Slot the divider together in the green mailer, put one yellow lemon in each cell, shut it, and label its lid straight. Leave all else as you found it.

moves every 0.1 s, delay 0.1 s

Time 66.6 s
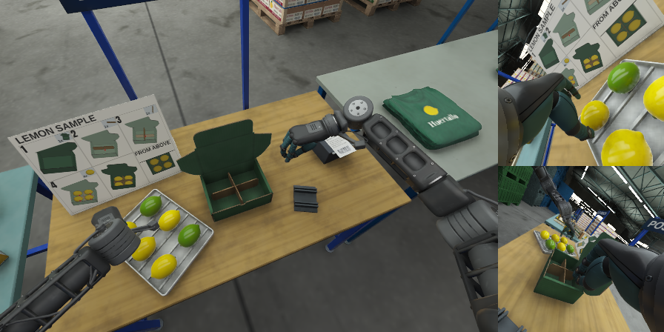C557 R525635349458591492411458482000t514541623i524548625m506550625r490541561e610607284 L400664302473596495562514423048t515497624i515410626m506457574r490460566e382604208

L501515500e503505500
L500508500
Ri500502500
hold
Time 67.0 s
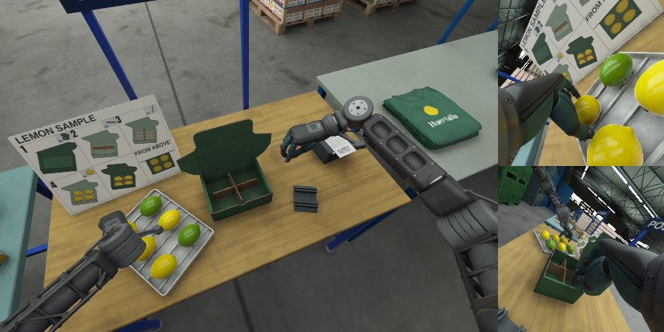C557 R525635349458591492411458482000t514541623i524548625m506550625r490541561e610607284 L400669302473596495562514423048t515497624i515410626m506457574r490460566e383605208

L500500500
Lt500495500i500505500
Lt500489500i500511500
Lt500489500i500511500
Lt500490500i500511500
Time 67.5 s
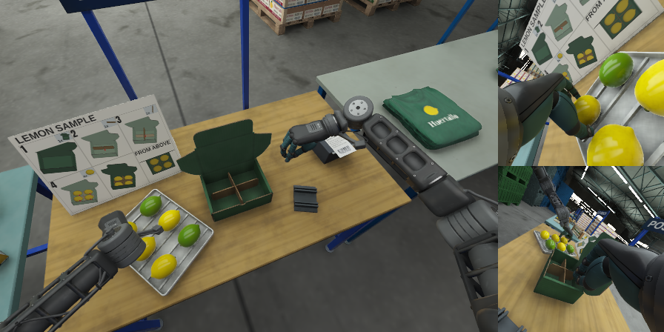C557 R525635349458591492411458482000t514541623i524548625m506550625r490541561e610607284 L400669302473596495562514423041t515492625i515415626m506457574r490460566e383605208

Lt500499500i500502500
Lt501494499i501507499m500500498r500500498
Ri501502500 Lt501488499i501512499m500500497r500500497
Lt501486499i501513499m500500497r500500497
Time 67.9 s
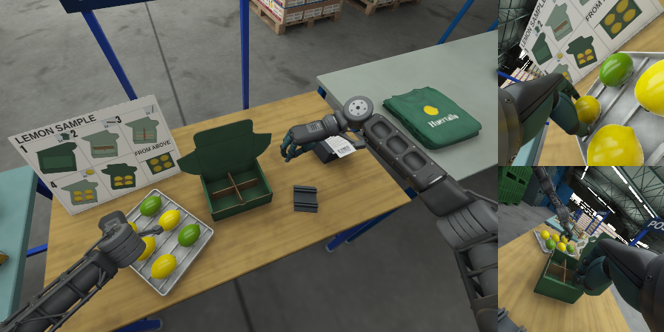C557 R525635349458591492411458482000t514541623i524548625m506550625r490541561e610607284 L400669302473596495562514423036t515489624i515420625m506457573r490460565e383605208

Lt500484498i501515498m500500497r500500497
Lt500484498i501515498m500500497r500500497
Lm500500497r500500497
Lt501485498m500500497r500500497
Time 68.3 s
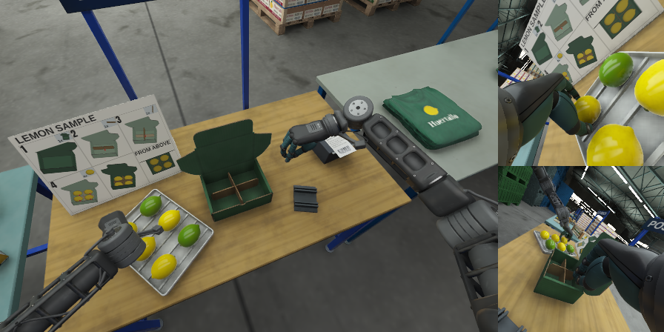C557 R525635349458591492411458482000t514541623i524548625m506550625r490541561e610607284 L400669302473596495562514423034t515487624i515421625m506456570r490460561e383605208

L500498500
L500491500i502515498m500500497r500499497
L500482500
L501469501m500500497
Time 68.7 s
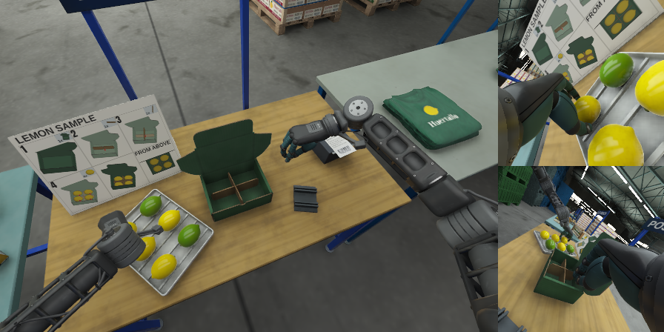C557 R525635349458591492411458482000t514541623i524548625m506550625r490541561e610607284 L400667302473596495562514423033t515487624i515421625m506456566r490459557e382604208

L504460503500502500500m500499498r500499499
L518464511500510500500
L533475518500519500500e501491513
L544485524500524500500e505494518
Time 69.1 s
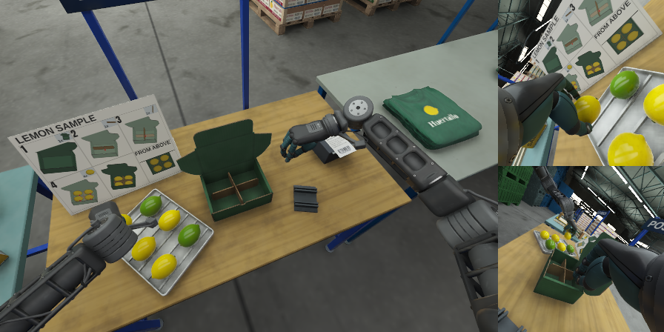C557 R525635349458591492411458482000t514541623i524548625m506550625r490541561e610607284 L406652305473596498554514417034t515487624i515421626m506456563r490458556e381600210

R500500500 L547492527500526500500e508499519
L548496528500527500500e510501520
L547496528500527500500e511500521
L547497527500527500500e512498522
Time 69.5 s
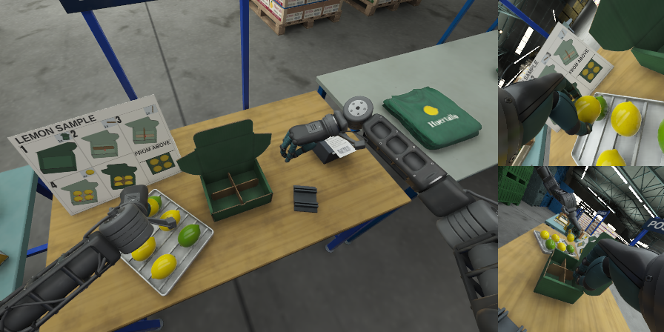C557 R525635349459591492411458482000t514541623i524548625m506550625r490541561e610607284 L423649315473596507523514404034t515487624i515421626m506455563r490458556e384600217

L548497527501527500500e513497523
L548498526501527500500e515497524
L548500526500527500500e517497525
L548501526500526499500e519496526
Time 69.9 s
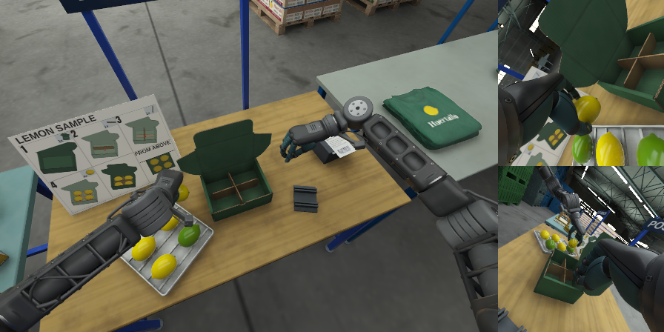C557 R525635349459591492411458482000t514541623i524548625m506550625r490541561e610607284 L444648327478596517483514402034t515487624i515421626m506455563r490458556e390599227

L547502524500526499500e520494526
L541502521500523500500e520493524
L534503518500519500500e519494520
L525502513501514499500e514496514
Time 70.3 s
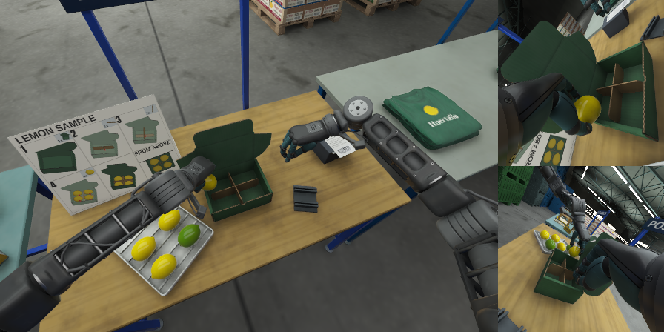C557 R525635349459591492411458482000t514541623i524548625m506550625r490541561e610607284 L466649339486596524445513417034t515487624i515421626m506455563r490458556e401595241

L515501508501509499500
L506500503500504500500t503485499i501515498m500499499r500499500
L502500501
hold
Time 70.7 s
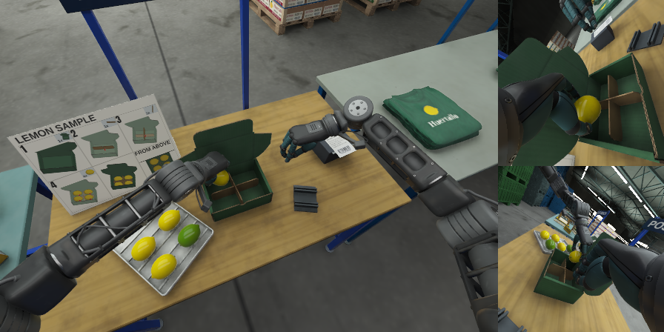C557 R525635349458591492411458482000t514541623i524548625m506550625r490541561e610607284 L472650342490596526436514424034t516487625i515421626m506455563r490457556e403595243

Lt500485498
L499501500
L498507501
Rt500502499 L498515502
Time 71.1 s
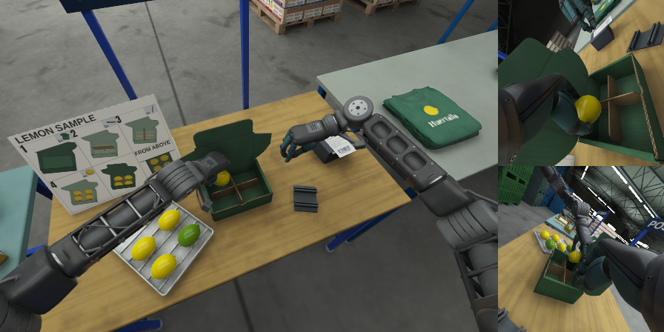C557 R525635349458591492411458482000t514541623i524548625m506550625r490541561e610607284 L472650342490596526436514424034t516487625i515421626m506455562r490457556e404595243

L498525503
L498530503
L499529502
L499524501
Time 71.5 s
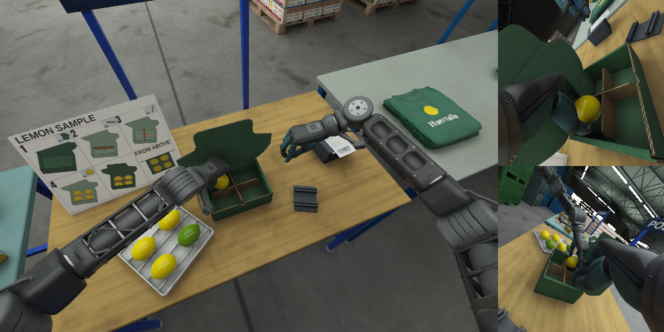C557 R525635349458591492411458482000t514541623i524548625m506550625r490541561e610607284 L471661343490596526437514424034t516487625i515421626m506455562r490457556e407600243

L500518500
L501513499
L501507500
hold
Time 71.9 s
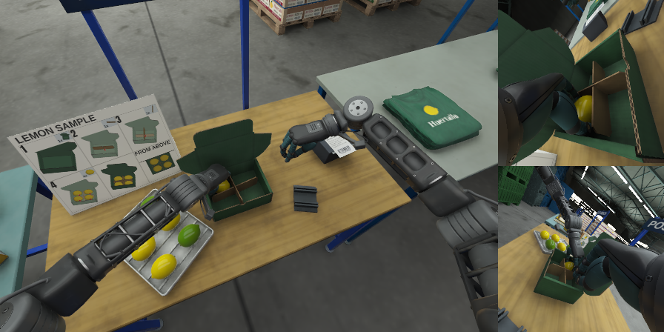C557 R525635349458591492411458482000t514541623i524548625m506550625r490541561e610607284 L471668343490596526436514424034t516487625i515421626m506455562r490457556e408603242

hold
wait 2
Lt500489499i501511499
Lt500496500i500504500
Lt500501500i500499500
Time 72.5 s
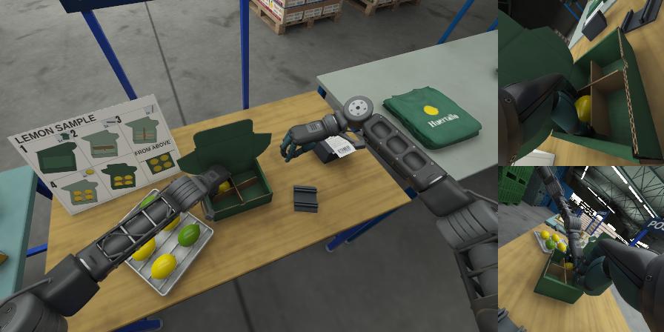C557 R525635349458591492411458482000t514541623i524548625m506550625r490541561e610607284 L471669343490596526437514424034t516487625i515420626m506455562r490457556e409603242

Lt500503500i500497500
Lt500503500i500497500
hold
Ri500502500 L500499500
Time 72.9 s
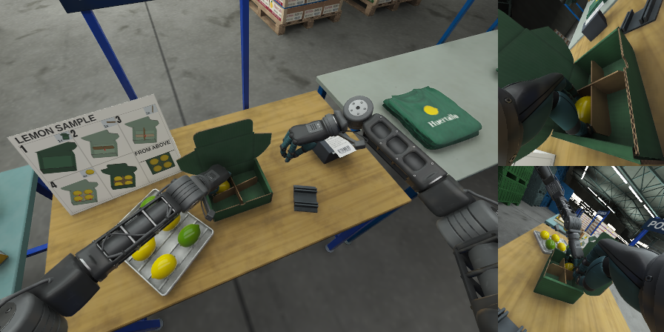C557 R525635349458591492411458482000t514541623i524548625m506550625r490541561e610607284 L471669343490596526437514424039t516490625i515417626m506455562r490457556e408603242

L500492499t500502500
L499483499
L499470497500499500500e489485500
L498464493499497499500
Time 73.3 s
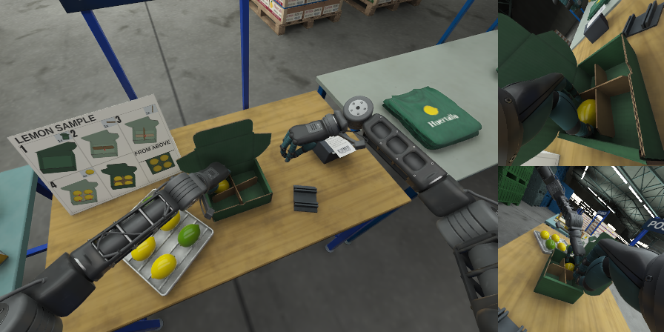C557 R525635349458591492411458482000t514541623i523548625m506550625r490541561e610607284 L471662342490596526437514424041t516492625i515417626m506455562r490457556e406600242

Ri501502500 L488472487499488499500m500501503r500501502
L478487481498478498500t499499500m500502507r500501505
L473496478498474497500m500502507r500501505
L472499478498473497500m500501507r500501506
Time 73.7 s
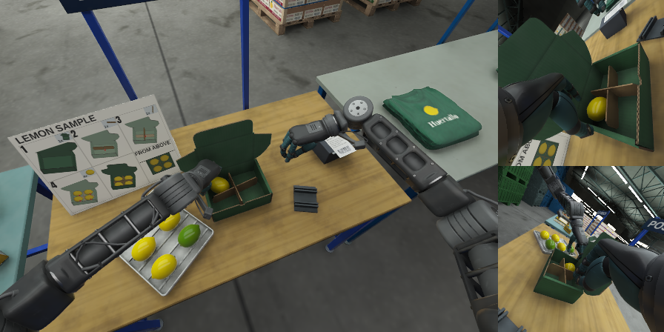C557 R525635349458591492411458482000t514541623i524548625m506550625r490541561e610607284 L465654336487597521456514411040t515492625i515417626m506456567r490458559e401600238

Rm500499499 L471500479499472498500m500500505r500501505
L471501480499472498500r500501504e492507486
L472502479498473498500m500500502e493505488
L472503479498473498500m500500501e495506489
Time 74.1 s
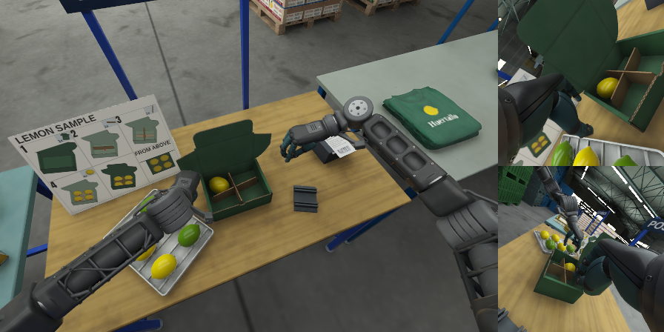C557 R525635349458591492411458482000t514541623i524548625m506549625r490541561e610607284 L451654326483598512501513401039t515491625i515417626m506457573r490459566e395605229

L472505478498473497500e496507489
L472506478498473497500
L473507479498475498500
L475507482498477498500
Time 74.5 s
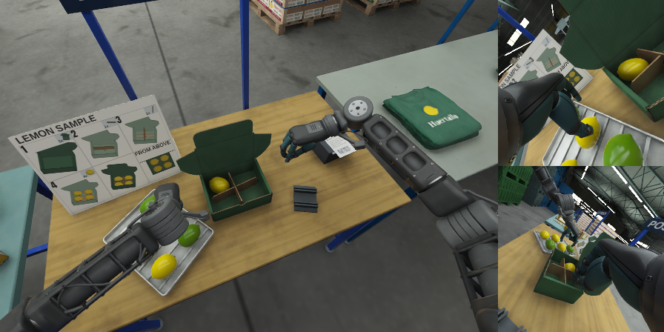C557 R525635349458591492411458482000t514541623i524548625m506549625r490541561e610607284 L438656316484599503540509409039t515491625i515417626m506457574r490459566e394608224

L482505486498483499500
L489503491499489500500
L495502496499495500500
hold
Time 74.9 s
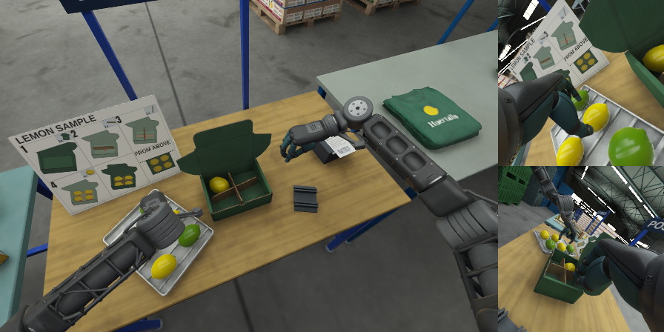C557 R525635349458591492411458482000t514541623i524548625m506549625r490541561e610607284 L433658311485599499556508417039t515491625i515417626m506457574r490459566e393610222

Rt499502499 L500500500500500500500
hold
L500501500500501500500t500506500i500493500
L500504501501504502500
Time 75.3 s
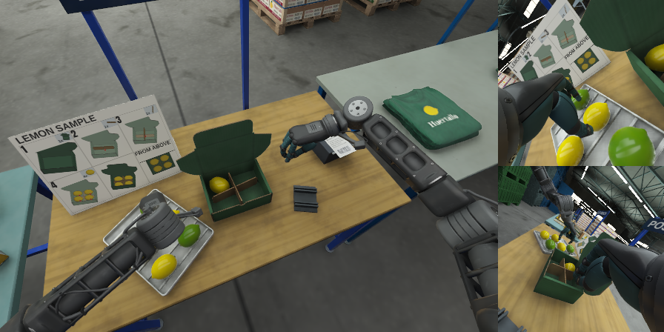C557 R525635349458591492411458482000t514541623i524548625m506549625r490541561e610607284 L433658311485599499556507417041t515492625i515415626m506457574r490459566e393610222

L500509501502507504500
L501517500502508504500
L501524500502506503500e499504495
L500524500e501504497
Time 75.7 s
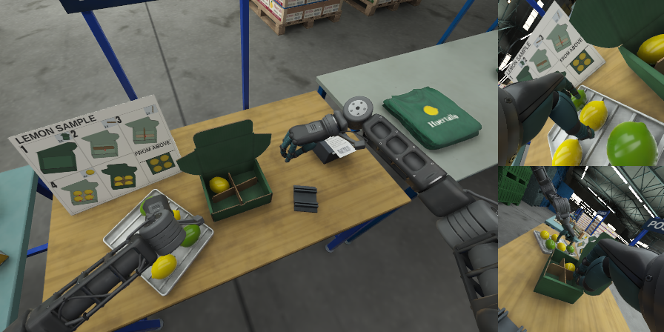C557 R525635349458591492411458482000t514541623i524548625m506549625r490541561e610607284 L433663312481598503547512413048t515497625i515410626m506457574r490459566e393611221

L500518500
L501510500
hold
hold
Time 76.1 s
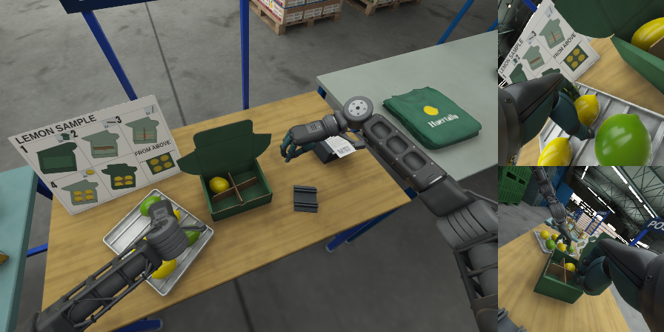C557 R525635349458591492411458482000t514541623i524548625m506549625r490541561e610607284 L433670312480598504546513412049t515497625i515410626m506457574r490459566e394612220

L499500500
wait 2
Lt500491500i500510500
hold
Lt500491500i500510500
Lt500502500i500500499
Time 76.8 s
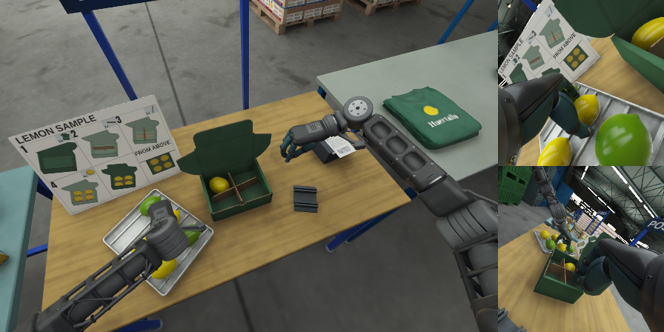C557 R525635349458591492411458482000t514541623i524548625m506549625r490541561e610607284 L433670312480598504546513412040t515491625i515417626m506457574r490459566e394612220

Lt501496500i501505500m500500499r500500499
Lt501490499i501511499m500500497r500500497
Lt500487499i501513499
Lt500485498i501514498m500500497r500500497
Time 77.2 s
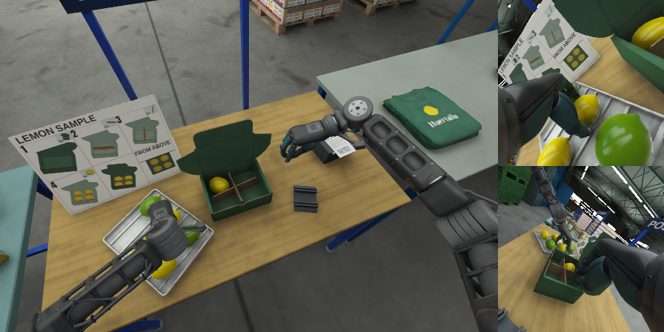C557 R525635349458591492411458482000t514541623i524548625m506549625r490541561e610607284 L433670312480598504546513412038t515491625i515419625m506457572r490459564e394612220

Rt500502499 Lt500484498i501515498m500500497r500500497
Lm500500497
Rm499500500 L500495500t501485499m500500497r500500497
L500486500m500500497
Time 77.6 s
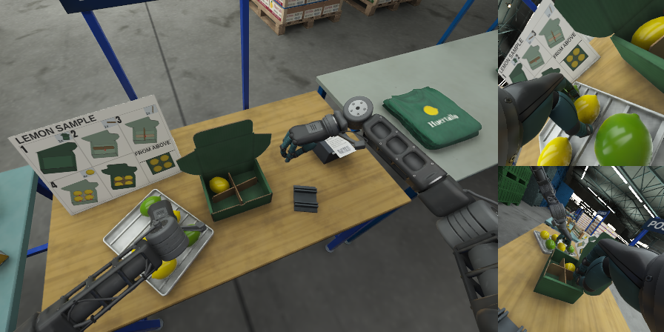C557 R525635349458591492411458482000t514540623i524548625m506549625r490541561e610607284 L433670312480598504546513412036t515489624i515420625m506457569r490459561e394612220

L500473501500501500500m500500497r500499497
Rm501500500 L502460502
L512458508501507500500m500499498r500499498e495485510
Rt500502500 L527467518501517500500e501486516
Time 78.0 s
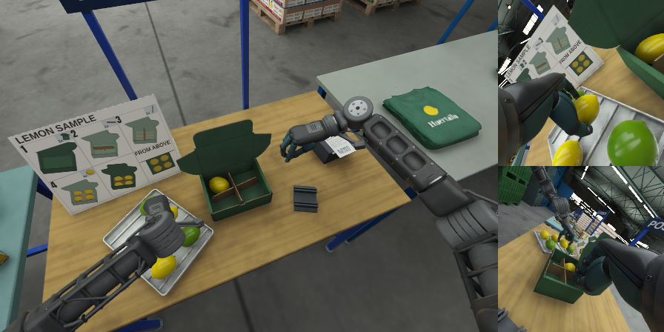C557 R525635349458591492411458482000t514541622i524548625m506550625r490541561e610607284 L434657312480598504545513411036t515489624i515420625m506457565r490458557e391608222

Rm500499500 L538479525501524501500e507490519
L544488529502527501500t502486499m500499498r500499499e511493520
Ri500502500 L545495529502528500500e513494520
L545498529502528500500e515495520
